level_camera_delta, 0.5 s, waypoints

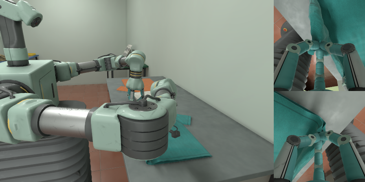R 55 414 528, -18 98 -4, -96 -19 -23, 0, tips 0 -5 142, 7 2 143, -8 1 143. L -10 351 811, -5 100 -1, 97 5 23, 1, tips 0 10 143, 8 -3 142, -8 -3 142. Base. Camera 473, 1 32 95, 100 -2 0

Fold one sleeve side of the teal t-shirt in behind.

R510505503499501506517t500515490i475488481m525489481 L514519504499500504510t500483490i477511483m523511483 B500500500
